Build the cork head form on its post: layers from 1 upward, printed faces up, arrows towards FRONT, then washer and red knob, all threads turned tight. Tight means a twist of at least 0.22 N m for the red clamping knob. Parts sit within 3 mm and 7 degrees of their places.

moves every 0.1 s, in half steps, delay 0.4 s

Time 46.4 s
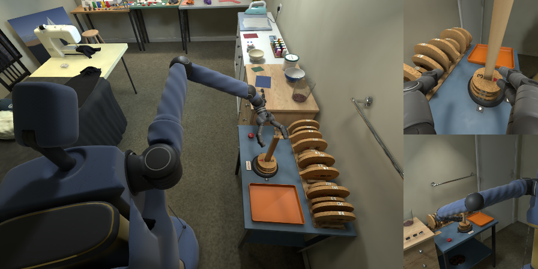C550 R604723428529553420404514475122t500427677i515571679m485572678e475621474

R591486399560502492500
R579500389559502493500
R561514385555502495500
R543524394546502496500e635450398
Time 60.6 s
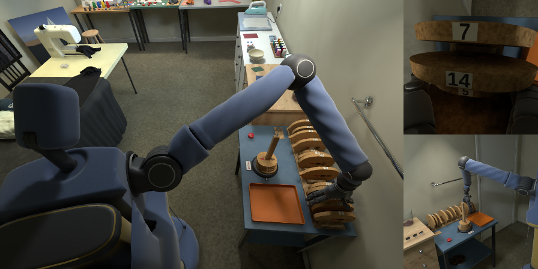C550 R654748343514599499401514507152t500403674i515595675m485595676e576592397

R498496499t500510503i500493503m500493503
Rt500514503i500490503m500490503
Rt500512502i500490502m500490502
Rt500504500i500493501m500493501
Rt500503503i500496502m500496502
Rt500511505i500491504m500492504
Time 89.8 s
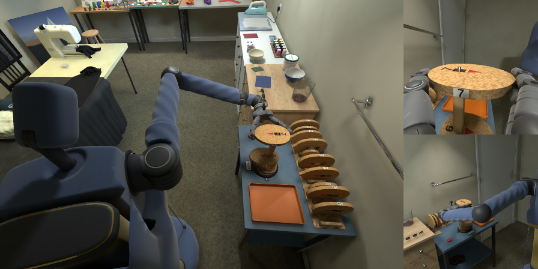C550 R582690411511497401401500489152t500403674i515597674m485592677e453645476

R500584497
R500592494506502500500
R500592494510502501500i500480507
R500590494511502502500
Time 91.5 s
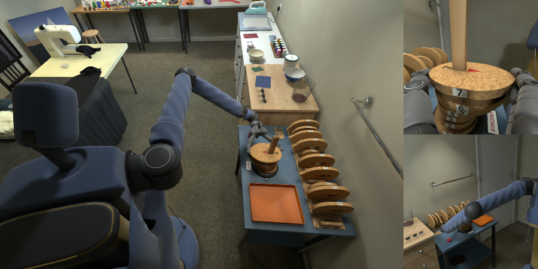C550 R582731411511507401401500489152t500403674i515597674m485591677e472646476

R498496506t500489492i500513490m500516489
R498492509t500483487i500519488m500523484
R497478519503500500500t500485488i500516490m500522484
R496458529506500500500m500512492
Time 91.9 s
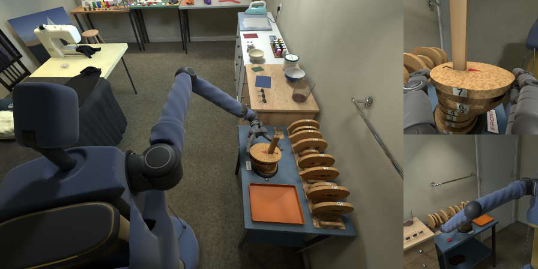C550 R582731412510507401401500490152t500400672i515600672m485595676e472645476

R499436547512498508500i500501499m500504497
R504420559520496517500i500499500m500501499
R516418567528492538500
R531424565533484556500e530376481
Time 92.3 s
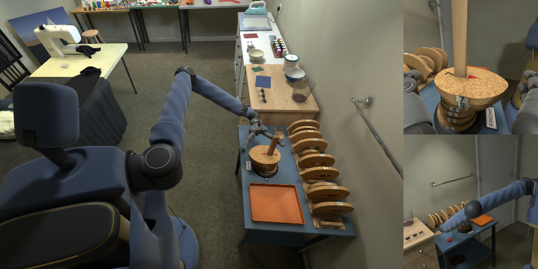C550 R581727416510509401401500490152t500384659i515618661m485616661e470642476

R545436558537476567500e541380475
R551448550539468571500m500501499
R562462536537460573500
R571478525533452572500
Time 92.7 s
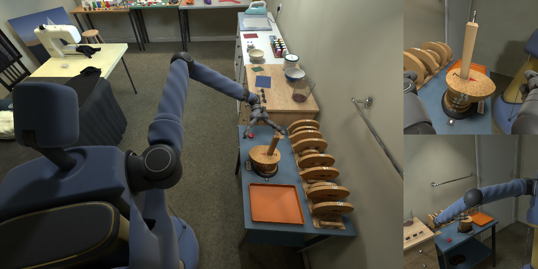C550 R585712430511530405404477481152t500383658i515617661m485615662e471617474

R580492515530446569500
R586498509530440566500
R588502506529436560500m500502499
R588502503529430555500
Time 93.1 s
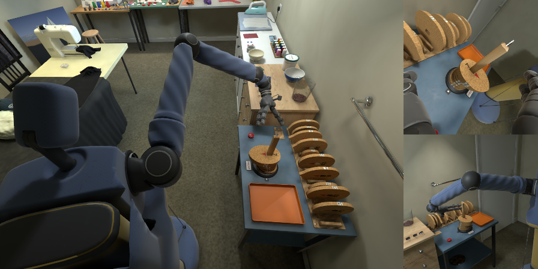C550 R598705440512558420437442448152t500383658i515616661m485615662e483597467

R588504503527426551500
R587504501527422545500e585502470
R585510503527420539500
R581514502526416534500
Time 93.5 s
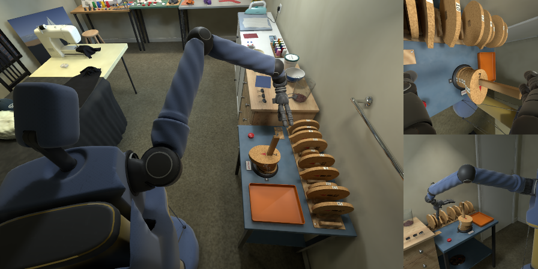C550 R616706443513578439498439421152t500383658i515616661m485616661e498592461

R575522502527414527500
R571530501527412521500e574532477
R565532501524416513500e571536477
R559530499520420507500e568540477
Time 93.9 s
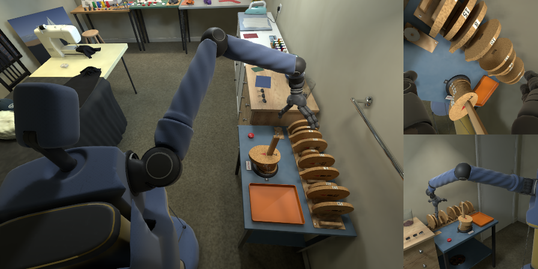C550 R634709445515592463560462430152t500383658i515616661m485617661e513593456

R545526500517438502500
R531516498514456499500
R515508498507476498500
hold
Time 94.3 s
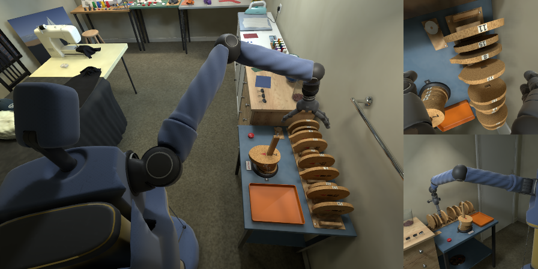C550 R648716447517598489595480475152t500383658i515616661m485617661e526598452

R498498499501500498500
hold
R500498497
R503518497
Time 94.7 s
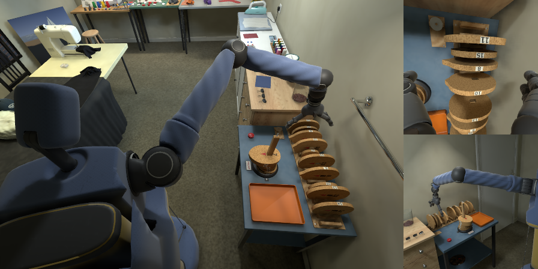C550 R653718447519598498598481494152t500383658i515616661m485617661e530601450

R504542498
R508566499
R513576498e535554493
R514578496e542556489
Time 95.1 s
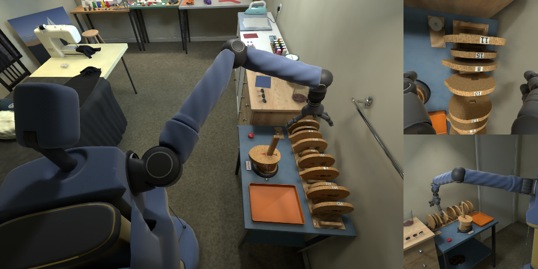C550 R653720447519598498598481493152t500383658i515616661m485617661e531602450

R514572496e537552488
R508554497e529546491
R505536497
R501514498
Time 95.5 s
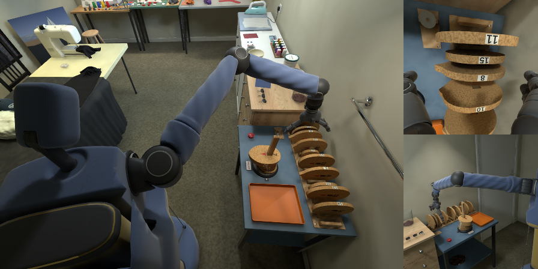C550 R656736448519598498598481493152t500383658i515616661m485617661e536611450

hold
hold
hold
hold
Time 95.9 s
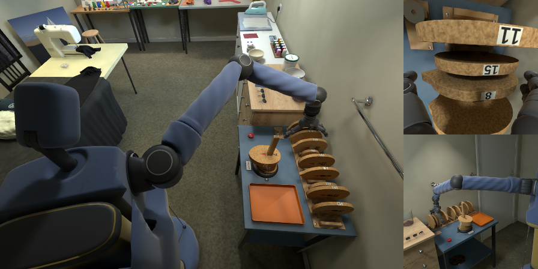C550 R658745447519598498598481493152t500383658i515616661m485617661e539617449

Rt500508507i500492505m500492505
Rt500513511i500487509m500487509
Rt500513510
Rt500504503m500492505
Rt500504502i500497501m500496502
Rt500511506i500492504m500490505
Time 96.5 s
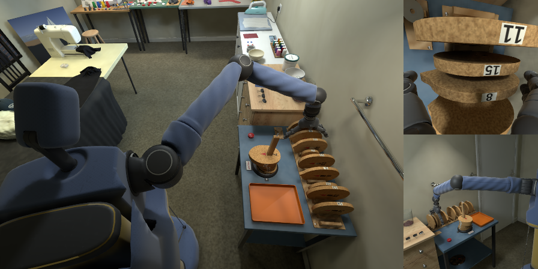C550 R658745447519598498598481493152t500386661i515613663m485614663e539617449

Rt500519510i500487506m500485507
Rt500522510i500485507m500483508
Rt500521510m500482508
Rm500484507
R497486497i500488506m500487506
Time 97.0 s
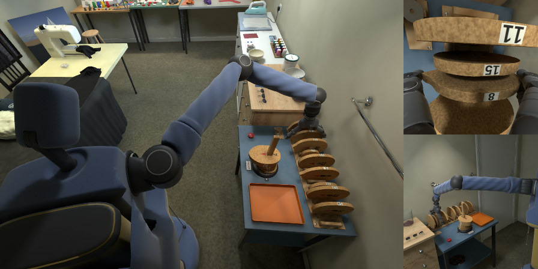C550 R658745447519598498598481493152t500393667i515605669m485607667e539617450

R493466499
R482438500
R465406501e469448508
R449382503
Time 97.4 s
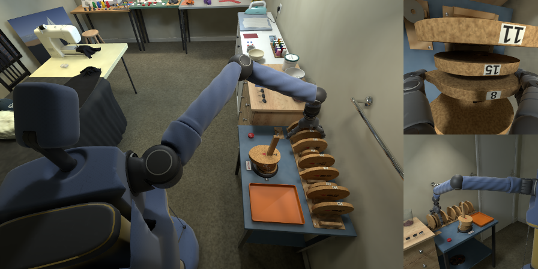C550 R657744447519598498598481493152t500397669i515602670m485602670e538617450

R442370502
R439366500494500500500e440434511
R439368494486500498500e427442516
R437372487471500496500
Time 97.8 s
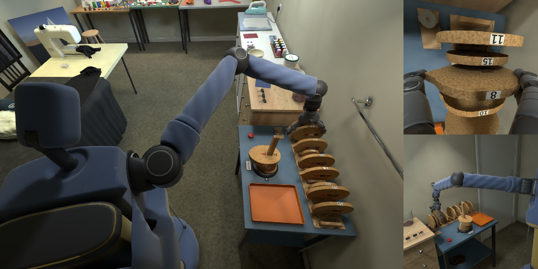C550 R651727448519598499598481493152t500397669i515601671m485602670e530605452

R435384477451498492500
R436394470438496488500
R436404467431494487500
R435412462429494490500e402602555
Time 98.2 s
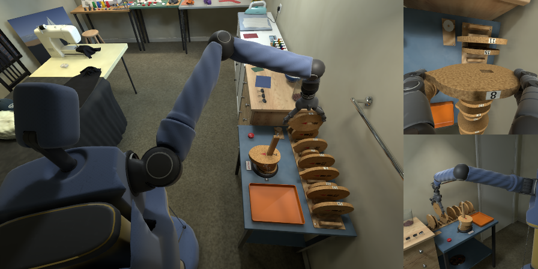C550 R639700447522597490597478495152t500397669i515601671m485602670e511592457

R429424456427494495500
R420438449426496499500
R408456444425500503500e420648531
R398476440427506508500e422640519
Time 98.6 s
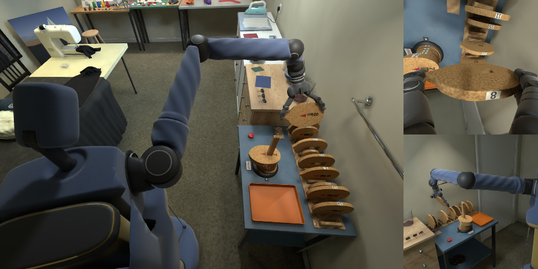C550 R626680439531581451595471511152t500397669i515601671m485602670e486607469

R391496433428514509500e423626512
R391512431431518512500e429626499
R392524435437522511500e446638492
R408526444448522508500e467632487
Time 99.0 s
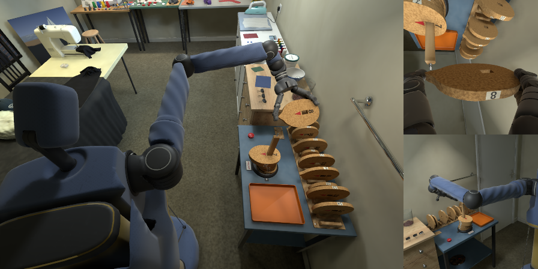C550 R608670427531549418595481526152t500397669i515601671m485602670e467634476

R433522458462518504500e481596486
R458512472476512503500e492556491
R478504483e502526494
R491500492496504499500e510506498
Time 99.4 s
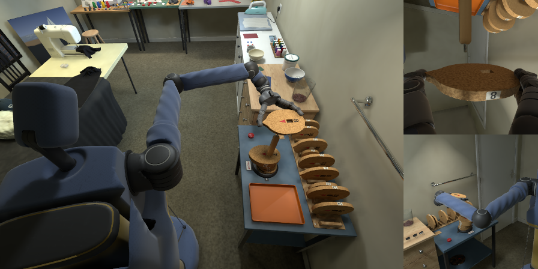C550 R586673414518512402598497518152t500397669i515601671m485602670e452662475

R495498496e510494501
R498498496497502500500e507494501
Re506496500
hold
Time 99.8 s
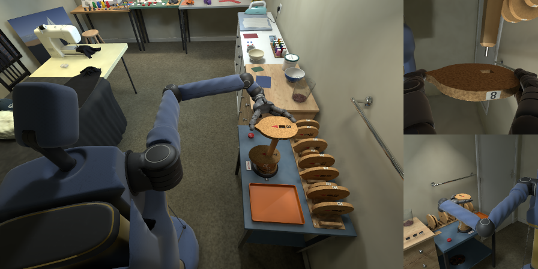C550 R581675410513501401599500513152t500397669i515601671m485602670e450671473

hold
hold
hold
hold
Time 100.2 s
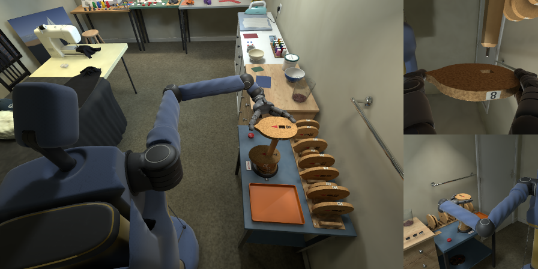C550 R580675410512500401599500512152t500397669i515602671m485602670e450671473

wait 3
R493528499503500497500
R489556501504502498500
R492562501
R496548499
R497532497501500498500
R498518496
R498510496
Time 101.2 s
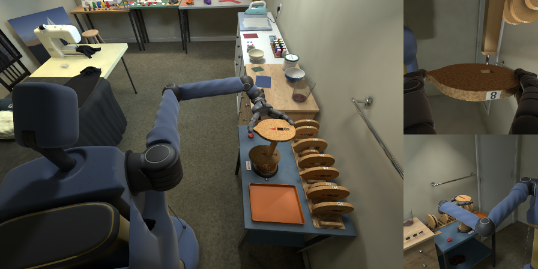C550 R579683411512501401599499512152t500397669i515601671m485602670e450668473

R500508497
hold
Rt500518508i500487506m500487506
hold
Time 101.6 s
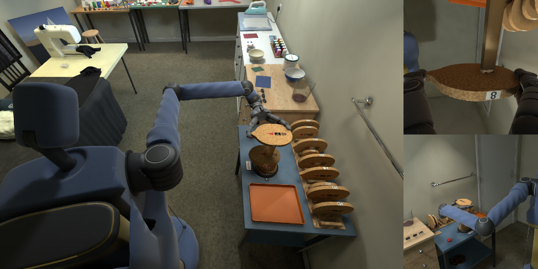C550 R579690411512501401599499512152t500397669i515602671m485602670e451669473

hold
R497502497
R497508497
R498524496
R498544496
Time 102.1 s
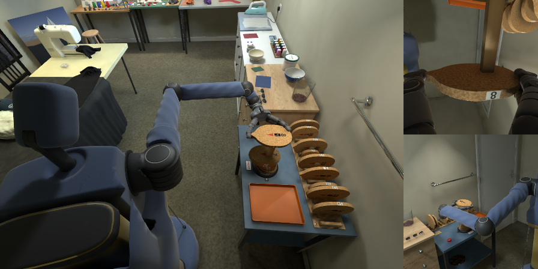C550 R579691411512501401599499512152t500397669i515601671m485602670e451668473

R500566497
R498582496503500500500
R498582496504500501500e530486505
R497576497507500501500
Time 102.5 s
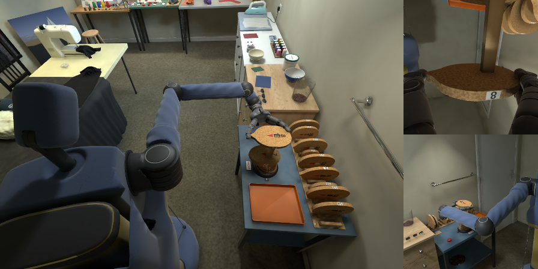C550 R579695411512501401599498512152t500397669i515602671m485602670e452669473

R497568497510500501500
R498562496510500501500
R500552497507500501500
R500542497507500501500
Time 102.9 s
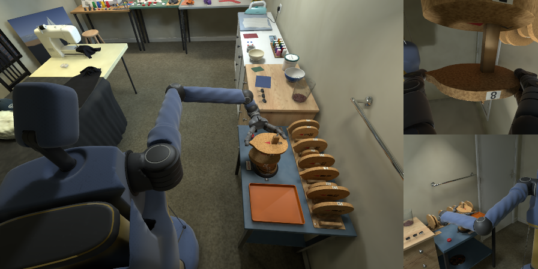C550 R579712411512502401599499512152t500397669i515602671m485602670e456668474

R498524496
hold
hold
hold
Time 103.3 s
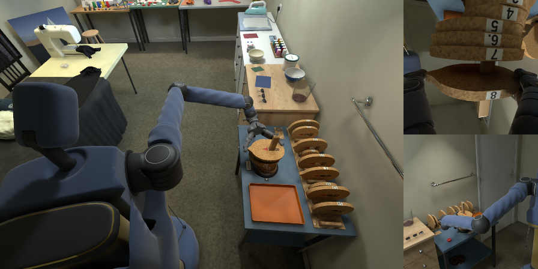C550 R579725411512507401599498512152t500397669i515601671m485602670e460668474

R498498499t500509504i500493503m500493503
Rt500501500i500500501m500500501
R499498502t500498499i500502499m500502499
R497498503t500497498i500503498m500503498
R499496504t500496497i500505496m500505496
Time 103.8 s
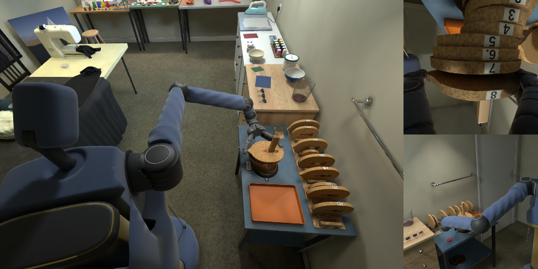C550 R579727411512508401599498512152t500397669i515602671m485602670e460668474

R498494506t500491493i500512492m500512493
R498494509t500489491i500518488m500518489
R498492514t500491492i500521486m500521486
R500478527503496500500i500522485m500522484
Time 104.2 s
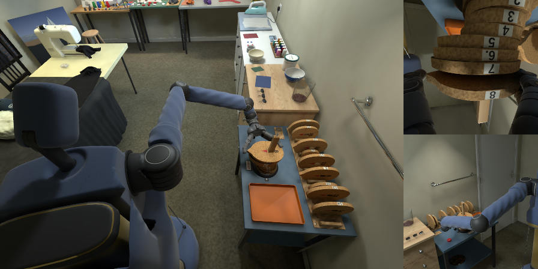C550 R579727411511508401599498511152t500394667i515602670m485602670e461666474

R504460541508494499500i500523483m500524483
R517434560520490496500t500499499i500524482m500526481
R533422569529488491500i500514489m500516488
R570432545542494492500i500500499m500497502e544392501
